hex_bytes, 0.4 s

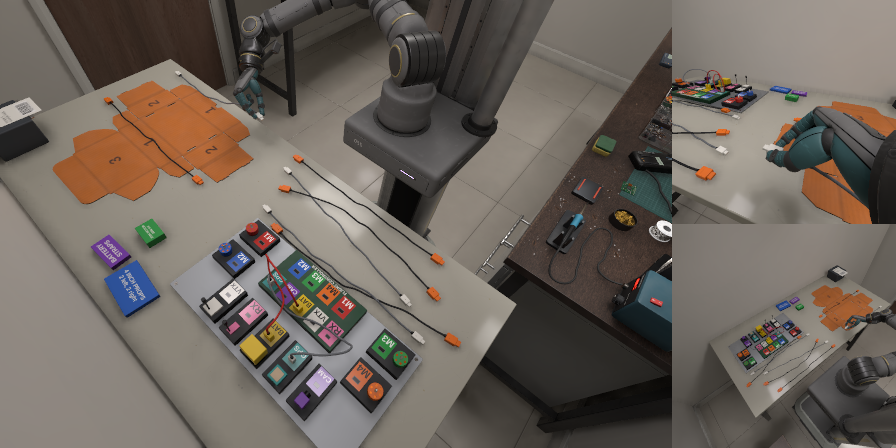R -176 602 773, 43 73 -53, -71 -9 -70, 2, tips 17 29 105, 13 50 105, 5 38 52. Base. Camera 696, 4 82 58, 100 -5 0

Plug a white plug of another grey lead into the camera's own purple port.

B9088F4168416C567EFFF7FE84A7DD80F7B07D6800800800800800800
